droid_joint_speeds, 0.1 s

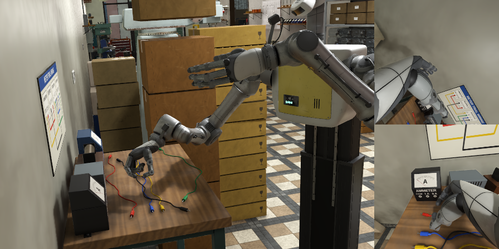R joints 7 39 -13 117 14 -64 87, 637 -349 114, 43 48 -77, 74 -67 0, 11, tips 16 31 122, 18 70 123, 7 47 80, -11 43 72. L joints 59 44 -17 108 -119 59 -66, 646 21 540, 19 -98 -8, -95 -20 24, 104, tips 9 10 133, 25 -112 135, 7 -113 135, -11 -113 131. Torso joints 796. Base. Camera 1360 723 656, -65 -72 -27, -73 68 -6

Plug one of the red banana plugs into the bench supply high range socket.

[0.15, -0.33, -0.18, -0.68, -0.27, 0.45, -0.07, 0.89, 0.000, 0.000, 0.000, 0.000, 0.000, 0.000, 0.000, 0.000, 0.000, 0.000, 0.000, 0.000, 0.00, 0.00, 0.00, 0.00, 0.00, 0.00, 0.00, 0.00, 0.000, 0.000, 0.000, 0.000, 0.000, 0.000, 0.000, 0.000, 0.000, 0.000, 0.000, 0.000, 0.001, 0.000, 0.000, 0.00]
